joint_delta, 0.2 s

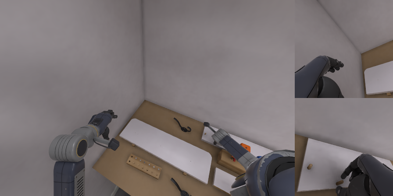R joints 87 45 -106 62 7 -50 89, 390 -548 906, 0 0 -100, 34 -94 0, 9, tips 15 30 124, 15 64 126, 6 44 74, -10 40 66, -22 40 59. L joints -48 7 34 128 2 -82 -7, 435 82 1215, 24 -9 -97, -91 33 -26, 96, tips 15 12 123, 21 -106 124, 4 -106 125, -13 -107 122, -28 -104 102. Torso joints 844. Base. Camera 112 -18 1708, 69 -14 -71, -20 -98 0

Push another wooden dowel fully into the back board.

R503502500508502495497501t500500500i500500500m499500501r500499500l501500500 B500500500
